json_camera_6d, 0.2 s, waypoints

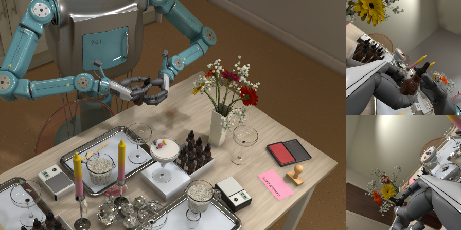R -96 -116 1614, 85 -35 39, 51 75 -42, 7, tips 16 31 124, 17 62 125, 6 45 62. L -109 -78 1650, -84 29 -45, -51 -71 49, 31, tips 15 -22 124, 21 -68 125, 4 -68 125. Camera 1987, 9 -74 -67
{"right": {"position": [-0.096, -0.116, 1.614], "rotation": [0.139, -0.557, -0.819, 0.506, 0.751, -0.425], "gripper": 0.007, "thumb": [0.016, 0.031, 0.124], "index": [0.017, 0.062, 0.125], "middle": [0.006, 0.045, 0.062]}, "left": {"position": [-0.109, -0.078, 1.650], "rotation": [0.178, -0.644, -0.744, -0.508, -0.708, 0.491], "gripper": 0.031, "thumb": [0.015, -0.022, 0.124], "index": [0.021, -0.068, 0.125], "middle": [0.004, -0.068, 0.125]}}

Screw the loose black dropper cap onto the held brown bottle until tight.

{"right": {"position": [-0.095, -0.116, 1.614], "rotation": [0.138, -0.560, -0.817, 0.509, 0.748, -0.427], "gripper": 0.000, "thumb": [0.018, 0.047, 0.119], "index": [0.019, 0.045, 0.120], "middle": [0.006, 0.045, 0.063]}, "left": {"position": [-0.109, -0.078, 1.650], "rotation": [0.170, -0.648, -0.742, -0.520, -0.699, 0.491], "gripper": 0.017, "thumb": [0.017, -0.040, 0.120], "index": [0.020, -0.056, 0.122], "middle": [0.004, -0.062, 0.123]}}
